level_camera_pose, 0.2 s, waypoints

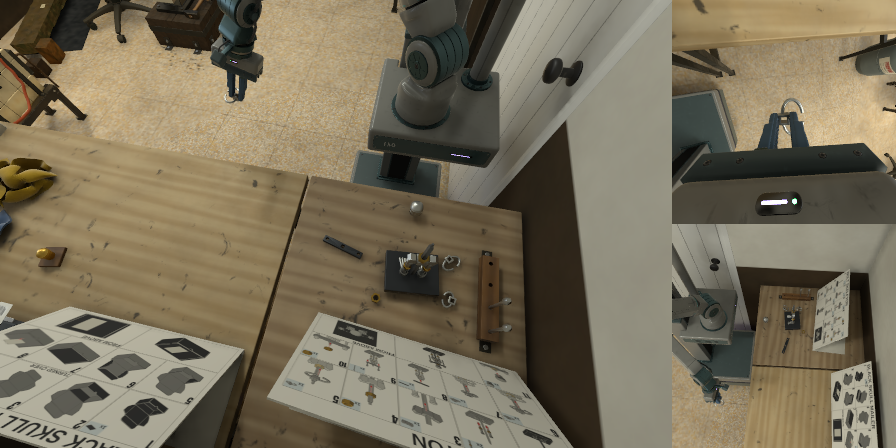R -277 593 657, -31 94 -9, -92 -28 27, 15. Base. Camera 1526, -2 91 42, 100 2 0
R431648414469594491408472527015 B500500500

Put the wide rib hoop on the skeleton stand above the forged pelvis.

R434644408465593492411469533000
